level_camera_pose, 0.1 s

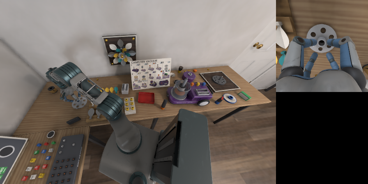R -577 704 479, 0 100 0, -81 0 59, 51, tips 0 -35 158, 35 0 157, 0 35 157, -35 0 158. Base. Head -69 52. Camera 782, 0 79 62, 100 0 0
R356676370500600500419500559051t500500500i500500500m500500500r500500500 B500500500 E500500

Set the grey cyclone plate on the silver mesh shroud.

R356677370500600500419500559051r501500500
